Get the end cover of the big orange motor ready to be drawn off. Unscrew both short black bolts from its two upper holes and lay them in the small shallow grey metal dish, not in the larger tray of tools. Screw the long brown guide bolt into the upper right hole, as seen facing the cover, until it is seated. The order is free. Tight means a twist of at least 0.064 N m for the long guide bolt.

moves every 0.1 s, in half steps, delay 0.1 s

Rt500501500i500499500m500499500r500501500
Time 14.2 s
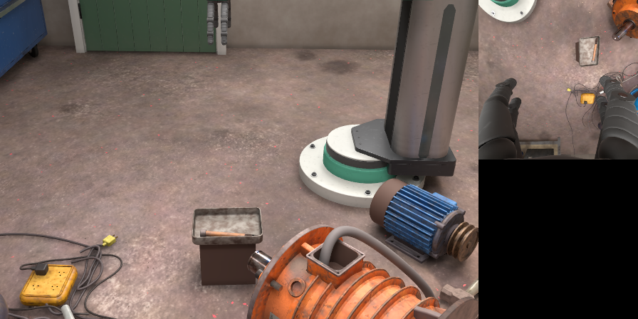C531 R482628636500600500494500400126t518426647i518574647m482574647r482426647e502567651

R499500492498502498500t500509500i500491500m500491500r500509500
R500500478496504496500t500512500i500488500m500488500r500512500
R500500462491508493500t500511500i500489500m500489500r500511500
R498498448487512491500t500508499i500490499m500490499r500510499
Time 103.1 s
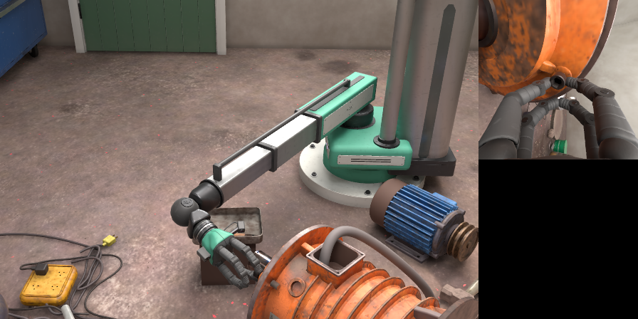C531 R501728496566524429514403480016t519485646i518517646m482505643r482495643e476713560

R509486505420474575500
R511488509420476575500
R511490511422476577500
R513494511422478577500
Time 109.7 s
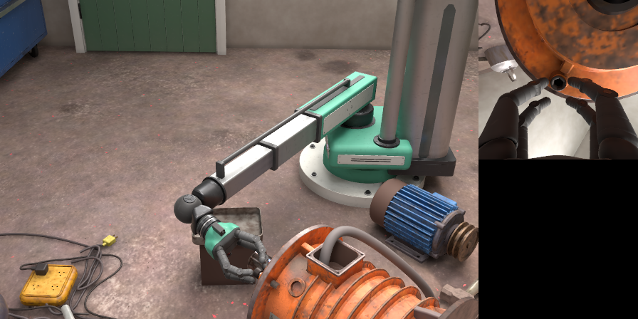C531 R503724498567518428572460557029t518478647i518523647m482521646r482479646e478713562

R487510493576522427500m500501501
R491512495578522427500
R494516497578524427500m500499499
R494516501581526429500
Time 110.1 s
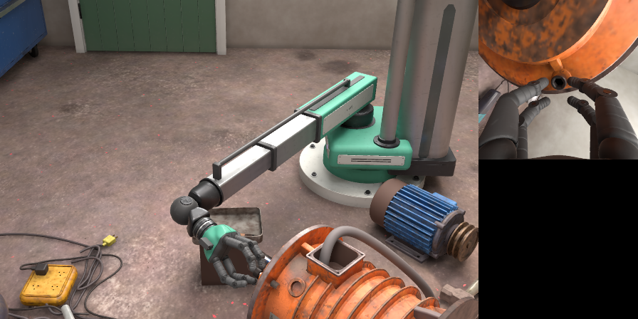C531 R501727497567522429538408507029t518478647i518522647m482523647r482478646e475713561

R496516504579526429500
R500514504579528429500
R506514503579530429500
R508510503560524445500t500506499i500494499m500495500r500505500
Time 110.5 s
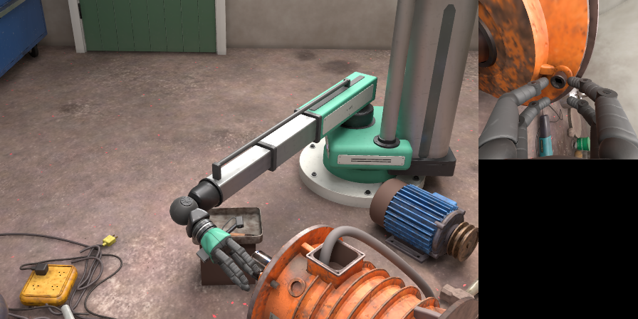C531 R501730498566528430482416449028t518478647i518522647m482522646r482478646e475713561

R504504502529512475500
Rt500505500i500494500
R500500500t500499500i500501500m500495500r500505500
R500500500500500500500t500499500m500495500r500505500
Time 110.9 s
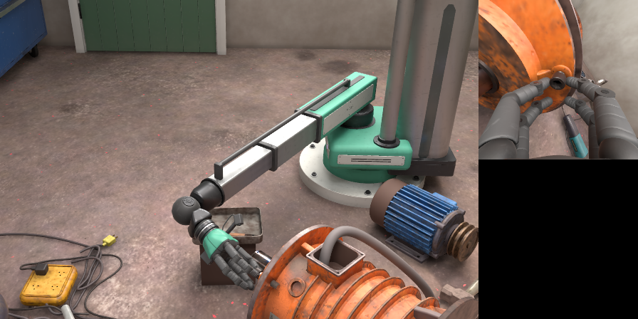C531 R501731498565530430463433436022t518482647i518519647m482517646r482483646e476713561

R500500500i500500499
Rm500495500r500505500
Rt500506499i500492498m500494498r500506498
Rt500515494i500479492m500481491r500518491
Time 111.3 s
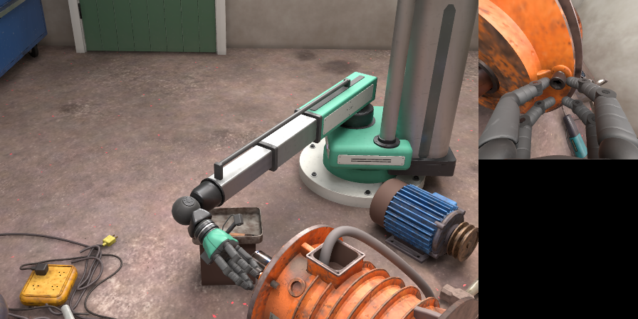C531 R501731498565530430462433436023t518481647i518520646m482512647r482488646e476713561

Rt500523489i500467484m500472483r500528483
R498496498482494516500t500524488i500466482m500474483r500526483
R495492494451480546500t500525488i500465482m500475485r500526485
R497486494429472566500i500466482r500525485
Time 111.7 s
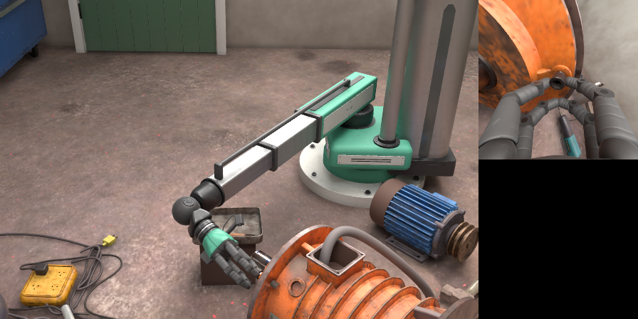C531 R501731498565529430472423443018t518483646i518517646m482505643r482495643e477713561

R502484498423470571500
R506482503422470573500t500522489
R511484507420470573500
R513486511422472575500
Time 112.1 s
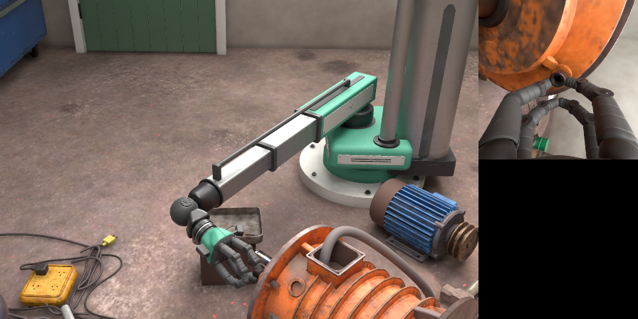C531 R500727496565523428528404495014t518486645i518516646m482505643r482495643e475713560

R513490513422474577500
R516494514422476577500
R518498516422476579500
R514502515441482563500t501510495i500481492m500487493r500513493
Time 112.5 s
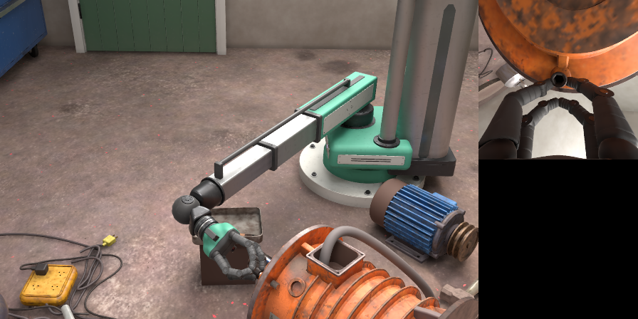C531 R502723497566517427569447550014t517488645i518518647m482505643r482495643e476713561

R509508509471490531500t500499500i500499500m500499500r500501500
R505510506493496511500t500498500i500501499m500501500r500499500
Rt501497500i500501499m500502500r500498500
Rt501498500i500501499m500503500r500497500
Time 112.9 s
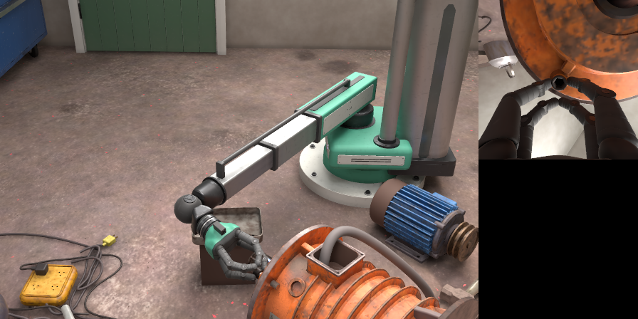C531 R504724498567517428574474562021t517484645i518521647m482507644r482493644e478713563

Rt501495500i500504500m500510501r500491501
Rt501494501i500504500m500512502r500489502
Rt501494501i500502500m500511502r500489502
Rt500498501i500499500m500507502r500492502
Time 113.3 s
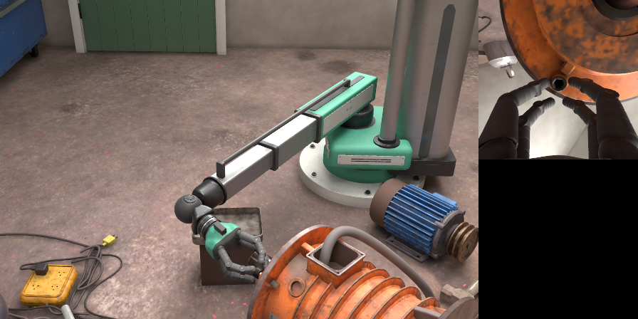C531 R504724499567517428574474562029t518479646i518524647m482516645r482485645e478713563

Ri500498500m500504501
R496502498518504484500t500501500m500503501r500497501
R491504495549512452500m500504501
R487508493571520432500
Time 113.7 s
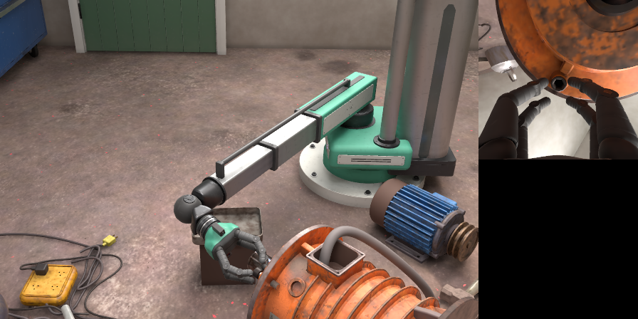C531 R503724498567518428572460557029t518478646i518523646m482521646r482479646e477713562

R487510493576522427500m500501500
R491512495578522427500
R494516499578524427500
R496516500581526429500
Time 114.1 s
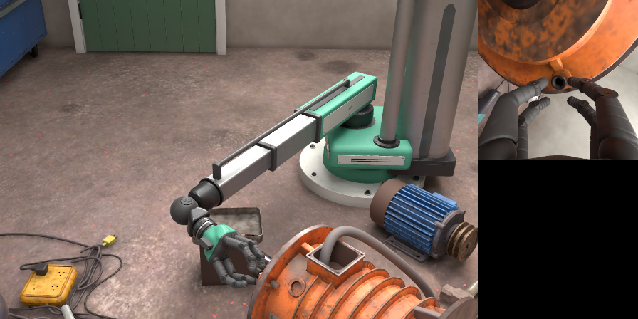C531 R501727497566522429538408507029t518478646i518522646m482522647r482478647e475713561

R496516502579526429500
R500514504579528429500
R505514506579530429500
R507510505560524445500t500505500i500495500m500495500r500505500
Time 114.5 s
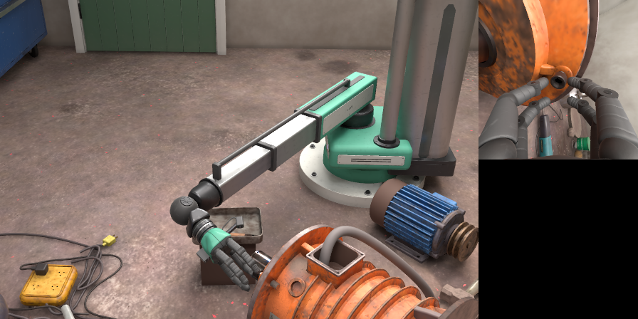C531 R501730498566528430482416449029t518478646i518523647m482522647r482478647e475713561

R502504502529512475500
R500502500507504493500i500495500m500495500r500505500
R500500500t500505500i500500499m500495500r500505500
Rt500499500i500501500m500495500r500505500
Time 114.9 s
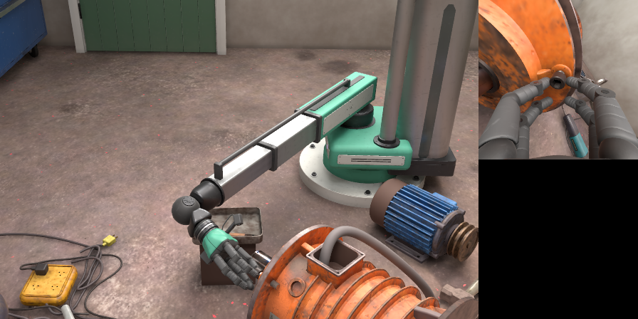C531 R501731498565530430462433436022t518482647i518520647m482518647r482483647e476713561

Rt500499500m500495500r500505500
Rm500495500r500505500
Rt500506498i500493498m500494498r500506498
Rt500516494i500479492m500482491r500518491
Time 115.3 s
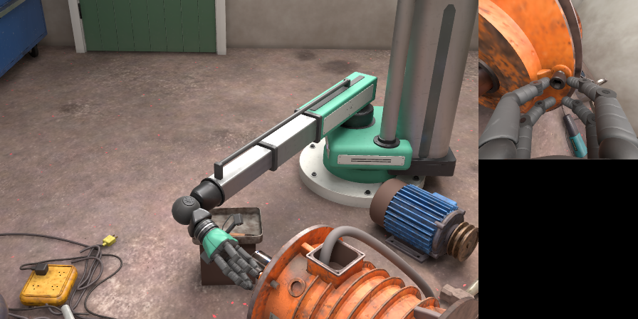C531 R501731498565530430462433436024t518481647i518521647m482512647r482488647e476713561

Rt500524489i500468484m500472483r500528483
R500496498484492516500t500525488i500466482m500473483r500527483
R497490494451480546500t500525488i500466482
R497486494429472566500t500524488
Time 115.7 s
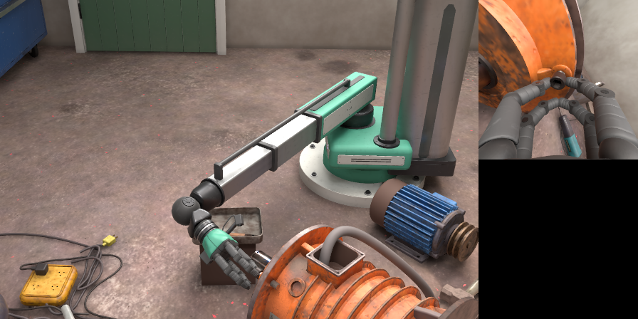C531 R501731498565529430472423442017t519485646i518518646m482505643r482495643e476713561

R500484496421470571500
R502484500422470573500i500467483
R504484504420472573500
R507486505420474575500
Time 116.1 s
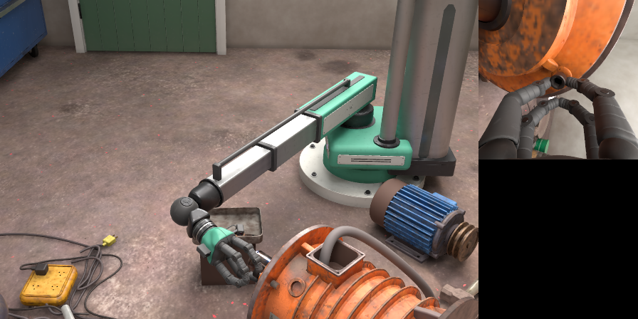C531 R501727496566523428528404495016t519485646i518518646m482505643r482495643e475713560

R509488507420476575500
R511490511422476577500
R513494513422478579500
R511498511438484561500t500512495i500482493m500487493r500513493
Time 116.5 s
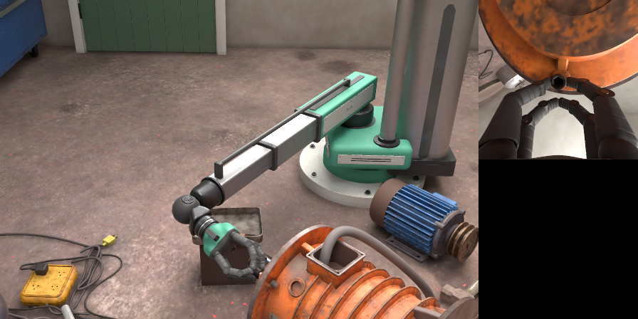C531 R503724498567518428569448550016t519486646i518518646m482505643r482495643e477713561

R507502505469492530500t501500500i500500501m500499500r500501500
Rt500499500i500502501m500501500r500499500
Rt500498500i500503501m500502500r500498500
R502500498t500497500i500504500m500503500r500497500
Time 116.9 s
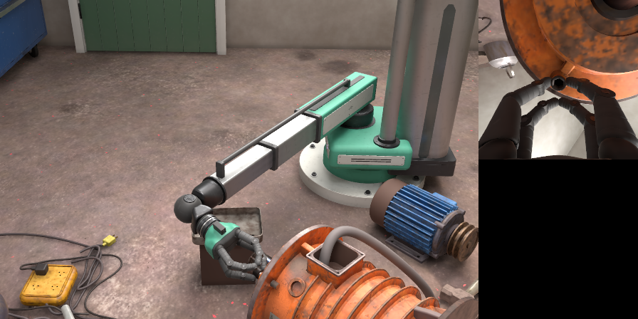C531 R504724499567517428574474562020t519484646i518519646m482507644r482493644e478713563

Rt500495500i500505500m500509501r500490501
Rt500494500i500505500m500511502r500488502
Rt499497500i500502500m500511502r500489502
Ri500498500r500493502
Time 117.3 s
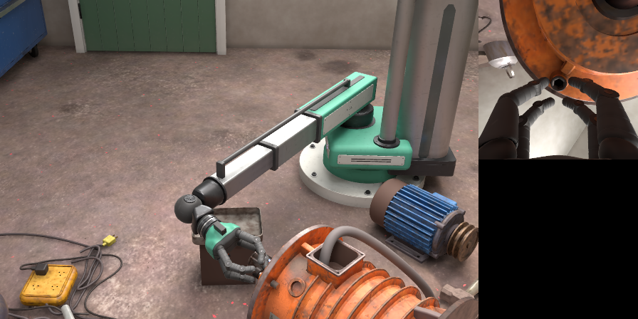C531 R504724499567517428574474562030t519478646i518524647m482516645r482484645e478713563

Rm500505501r500496501
R496502498518504484500i500498500m500503501r500497501
R489504495549512452500
R487508493571518432500
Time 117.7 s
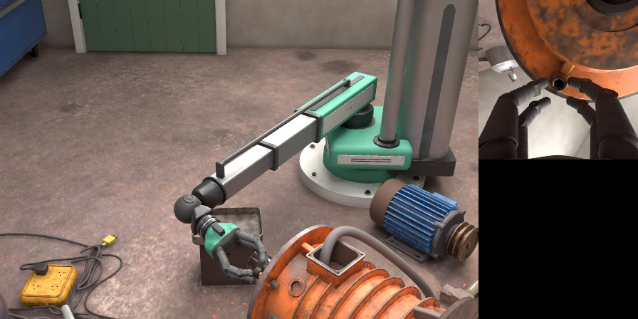C531 R503724498567518428572460557028t518478646i518522647m482522646r482479646e478713562

R489510493576522427500
R491512495578524427500
R494516499579524429500
R496516500579524429500
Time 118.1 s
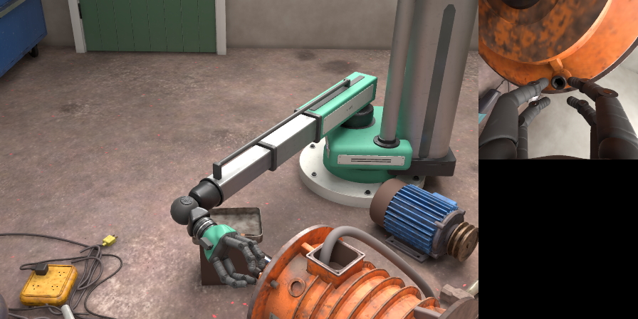C531 R501727497566522428538408507028t518478646i518522647m482522646r482478647e476713561

R496516502579526429500
R500514504579530429500
R505514508578530427500
R505510506560524445500
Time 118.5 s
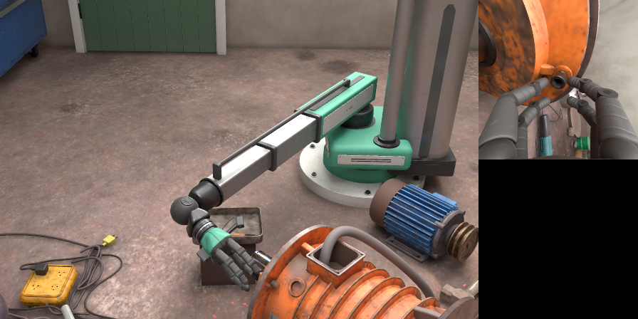C531 R501730498565528430481416449028t518478646i518522647m482522646r482478647e476713561

R502506502529512475500
hold
hold
R500498500500500500500
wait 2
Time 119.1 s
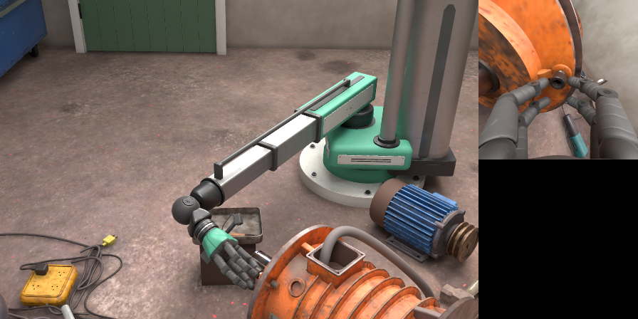C531 R501731499565530430462433436028t518478646i518522647m482522646r482478647e476713561

hold
R500500500
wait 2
Rt500504500i500495500m500496500r500505500
hold
Rt500504500i500495500m500495500r500505500
Rt500504500i500499500m500495500r500505500
Rt501500500m500496500r500505500
Rt500499500m500495500r500505500
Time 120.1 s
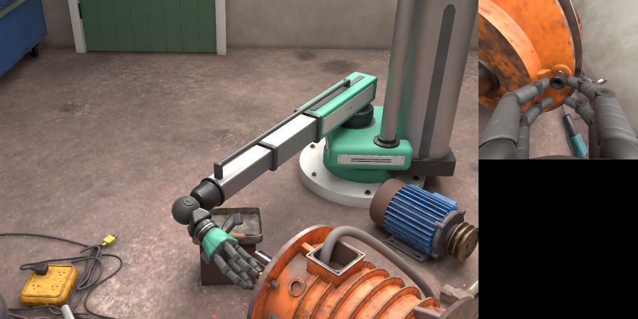C531 R501731498565530430462433436022t518482647i518520647m482517646r482483647e476713561

Ri500500499m500495500r500505500
Rm500495500
Rt500509497i500486495m500489495r500512495
Rt500519492i500473488m500478488r500523487
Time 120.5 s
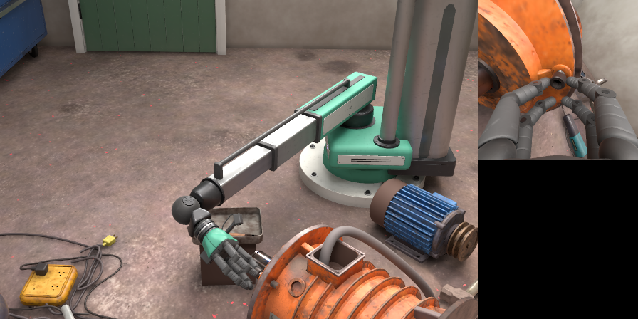C531 R501731498565530430462433436023t518481647i518520647m482512647r482489647e476713561

Rt500525488i500464481m500471481r500531480
Ri500466482m500475484r500526483
R500496498482492516500t500524488i500466482m500475485
R497490494451480546500
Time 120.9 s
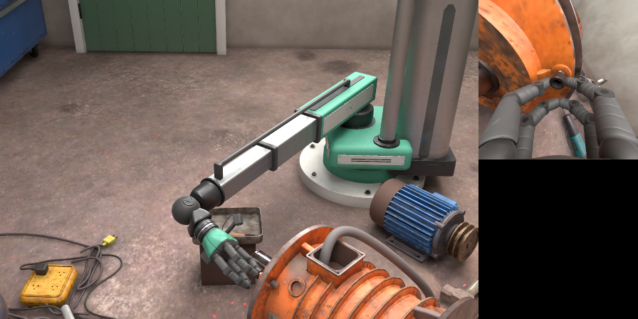C531 R501731498565530430462433436017t518484646i518517646m482506643r482496643e476713561

R497488494429472566500
R499486494424470573500
R502486496422472573500
R504486500422472573500
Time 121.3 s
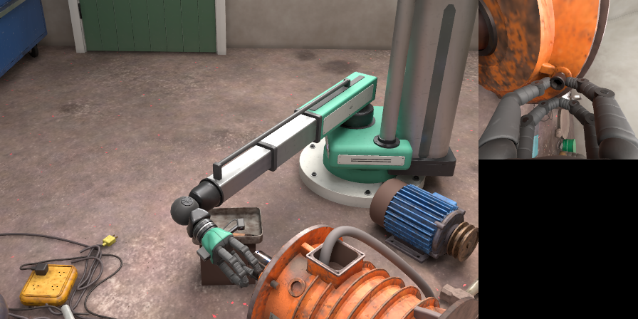C531 R501728497566525429507404473017t519484646i518517645m482506643r482496643e476713560

R506486501422474575500
R509488505420476575500
R509490507420478575500
R511494509422480575500
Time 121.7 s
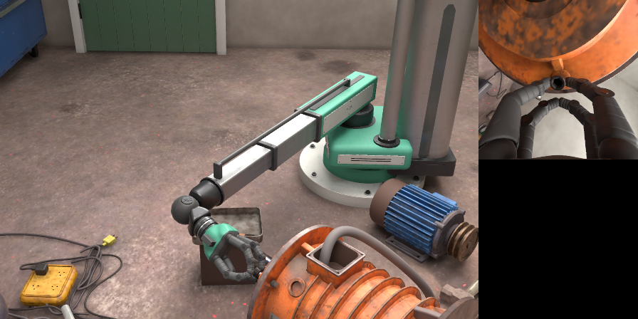C531 R502725497567520428558425533017t519484646i518517645m482506643r482496643e476713561

R509496507440484559500t500512495i500481493m500487493r500514493
R504500504471492529500t500499500i500499500m500499500r500501500
R502500502493498509500t500498501i500501500m500501500r500499500
Rt500497500i500502499m500502500r500497500
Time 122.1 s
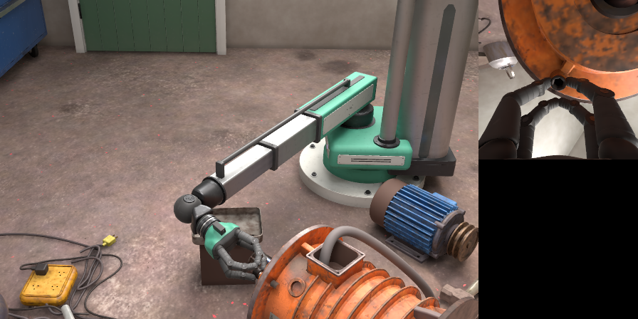C531 R504724499567517428573473562018t519484645i518518646m482506643r482495644e477713563

Rt500496500i500503499m500503499r500497499
Rt500495500i500504500m500509501r500491501
Ri500504500m500511502r500488502
Rt500499501i500501501m500511503r500488503
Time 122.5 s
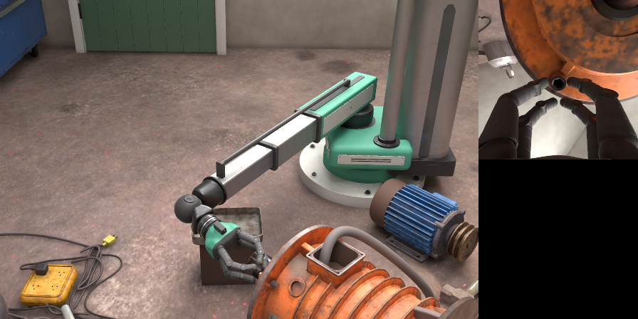C531 R504724499567517428574474563028t519479646i518522646m482512644r482489644e478713563

R496502498518504484500
R489506495549512452500m500504501r500495501
R487508491571520432500i500499500m500502501
R489510493576522427500
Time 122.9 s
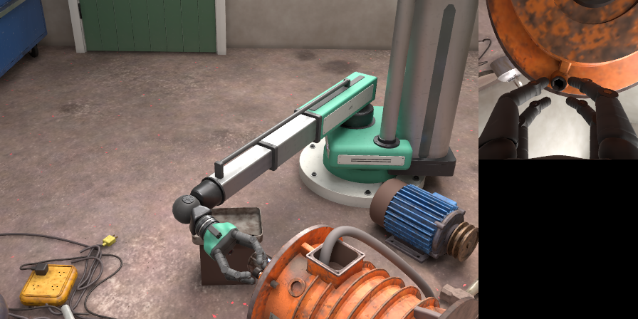C531 R502725498567519428567443548028t519478647i518523647m482521646r482479646e477713562

R491512495578522427500
R494514497578524427500m500501500
R496516500581526429500
R498516504581526429500
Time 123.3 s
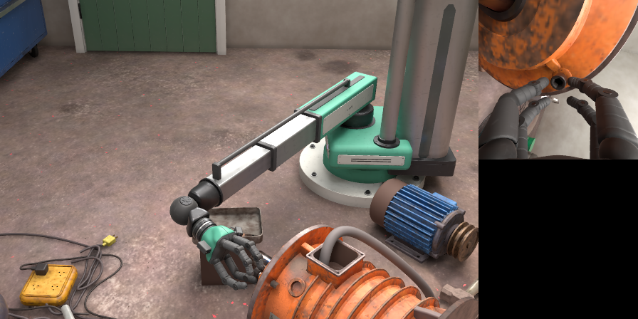C531 R501728497566524429525404491028t519478647i518522647m482522647r482478647e475713561

R500514504579528429500
R503514506579530429500
R505510506560524445500t500506500i500495500m500495500r500505500
R502504504529512475500
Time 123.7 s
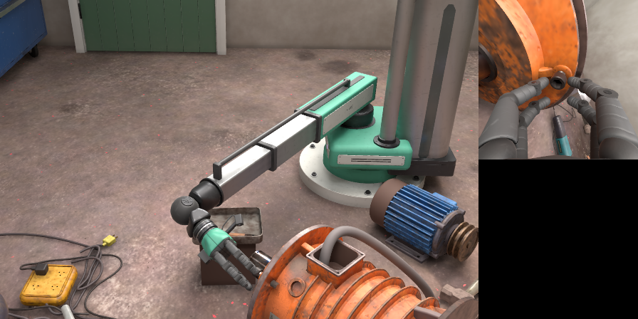C531 R501731498566529430469426440028t519478647i518522647m482522647r482478647e476713561

Rt500506500i500495500m500495500r500505500
Rt500500499i500499500m500495500r500505500
Rm500495500r500505500
Ri500500499m500495500r500505500
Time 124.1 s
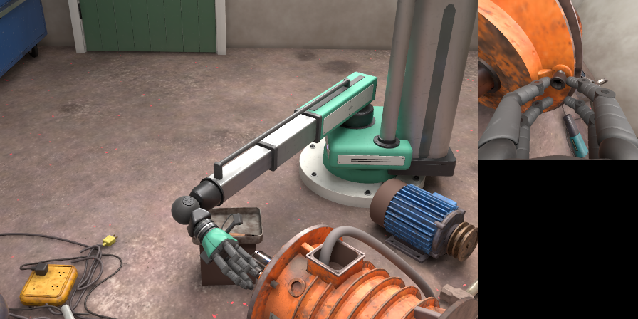C531 R501731499565530430462433436022t519482647i518520647m482516647r482484647e476713561

Rm500495500r500505500
R500500500t500505498i500491497m500494497r500506497
Rt500515495i500478492m500482491r500518491
Rt500523490i500467484m500472483r500528483
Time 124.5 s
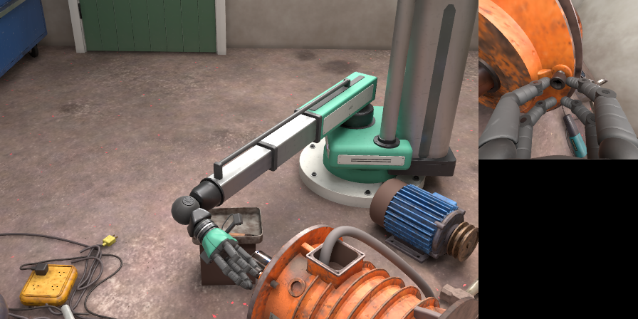C531 R501731499565530430463433436021t519482646i518519646m482510645r482491645e476713561

R498498498484494516500t500524488i500465482m500474484r500526484
R497492494451480546500t499525488m500475485r500525485
R497486492429472566500
R499484494423470571500
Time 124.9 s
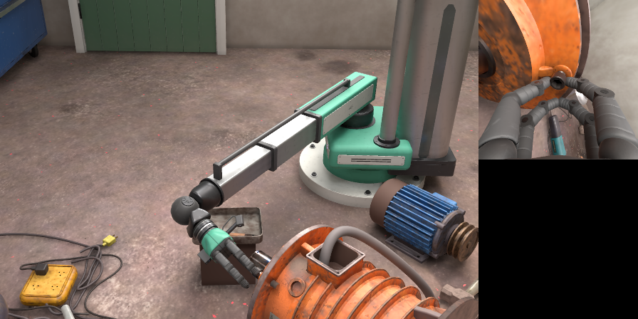C531 R501730498565528430485413452018t519483646i518517646m482505643r482495643e476713561

R502484498422470573500
R504484502420472573500
R508486503422476573500
R509488505422476575500
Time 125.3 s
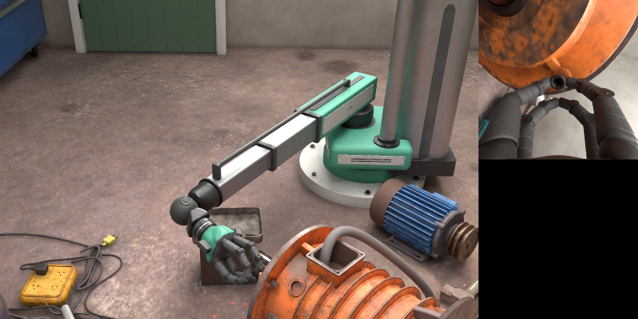C531 R501726497567521428541410511018t519484646i518517646m482505643r482495643e475713560

R511490509422478577500
R511492511422478577500
R511496509440484559500t500512495i500481492m500487493r500513493
R507500505471492529500t500499500i500499500m500499500r500501500
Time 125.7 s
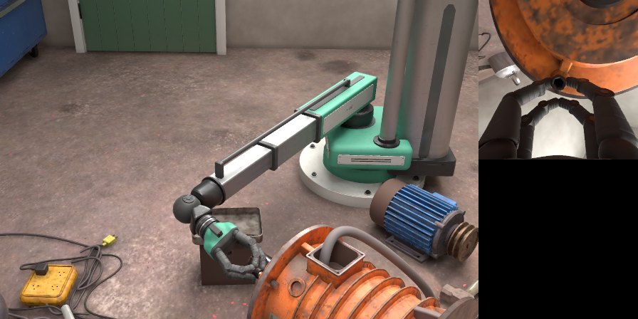C531 R503724498567517428572464559017t518485646i518518646m482505643r482495643e477713562

R502502502t500498500i500501500m500501500r500499500
Rt500497500i500502500m500502500r500498500
Rt500497500i500503500m500503500r500497500
Rt500495500i500504499m500509501r500490501
Rt500497501i500504500m500511502r500488502
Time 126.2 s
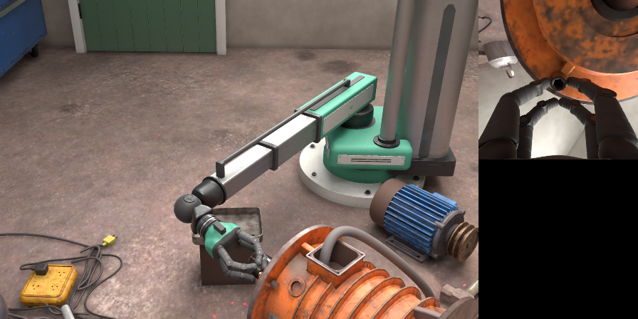C531 R504724499567517428574474563024t518481646i518521647m482508644r482493643e478713563

Ri500502500m500511502r500489502
Ri500499500r500493502
Ri500498500m500505501r500496501
R498502498518504484500r500497501
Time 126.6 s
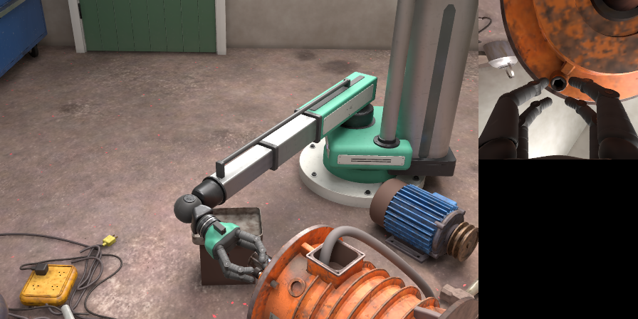C531 R504724499567517428574474563030t518478647i518524646m482519645r482481646e478713563

R491504495549512452500m500502501
R487506491571520432500
R489510491578522427500
R491514495578522427500
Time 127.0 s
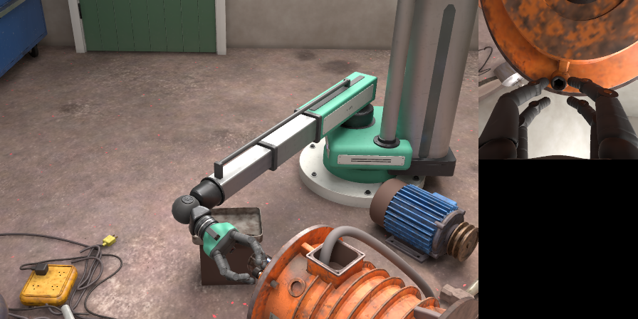C531 R502725498567519428564436542028t518478647i518522646m482522646r482478646e476713562

R494514499579524429500
R496516500579526429500
R496516502581528429500
R500514504579530429500
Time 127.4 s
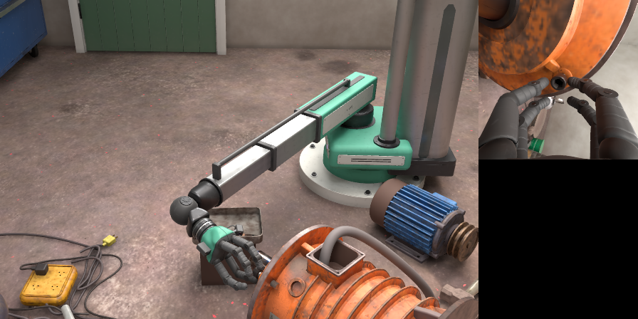C531 R501728497566525429518403483028t518478647i518522646m482522647r482478646e475713561

R503514508579530429500
R505510508560524445500t500506500i500495500m500495500r500505500
R502504504529512475500
Rt500506500m500495500r500505500
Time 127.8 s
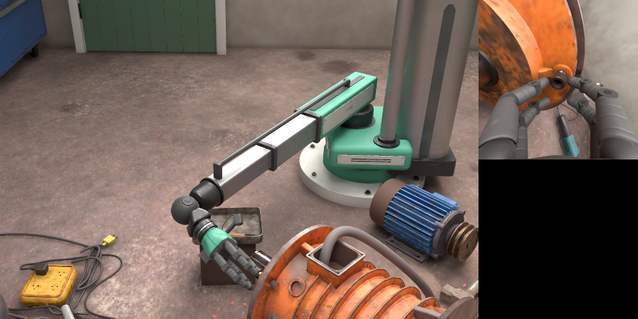C531 R501731499565530430465430438026t518479647i518522646m482522647r482479647e476713561

Rt500501500i500501500m500495500r500505500
Rt500501499m500495500r500505500
Rm500495500r500505500
Rm500495500r500505500
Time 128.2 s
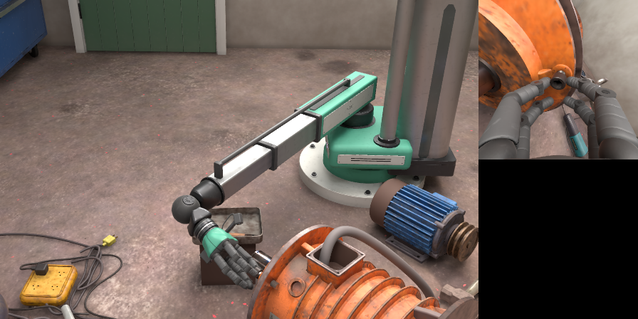C531 R501731499565530430463433436023t518482647i518521647m482515647r482485647e476713561

Rt500507497i500491497m500493497r500506497
R498500500500500498500t500517494i500478492m500481491r500518491
Rt500525489i500467484m500472483r500528483
R498498498482492516500t500526487i500467483m500474484r500526484
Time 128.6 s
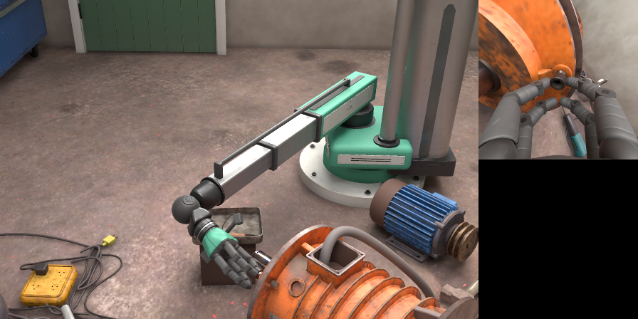C531 R501731499565530430463433436020t518483646i518519646m482507644r482493644e476713561

R497492494451480546500t500527487i500467483
R497486492429472564500
R502482498421468569500
R506482503419470571500
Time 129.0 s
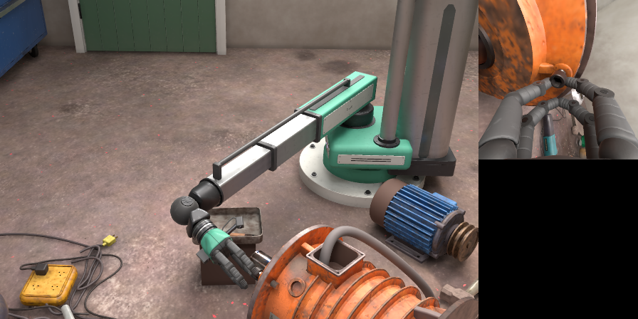C531 R500730497565528429493410458014t518486646i518516645m482505643r482495643e475713560

R509484507419472571500
R513486509422472573500
R515488512422474575500
R516492516422476577500t500521488i500467482
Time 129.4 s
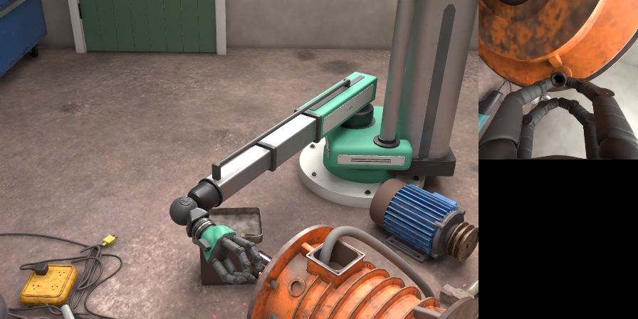C531 R500725496566520428547413518014t518488646i518517646m482505643r482495643e475713560

R518496518422476579500
R516502514441482563500t500511495i500481492m500487493r500513493
R509506511473490531500t501499501i500499500m500499500r500501500
R505510506495496511500t501498501i500501500m500501500r500499500
